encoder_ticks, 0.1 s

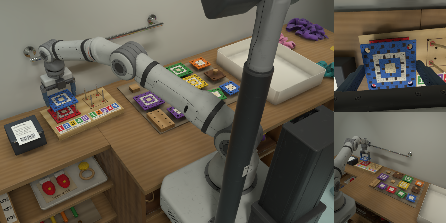R joints -24 67 42 -1 68 21, 755 300 109, 5 0 -100, 6 -100 0, 103. Torso joints 490. Base. Camera -419 578 994, 63 -43 -64, -55 -83 2
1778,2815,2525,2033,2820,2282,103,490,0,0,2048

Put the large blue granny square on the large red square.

1779,2818,2524,2033,2819,2282,93,490,0,0,2048
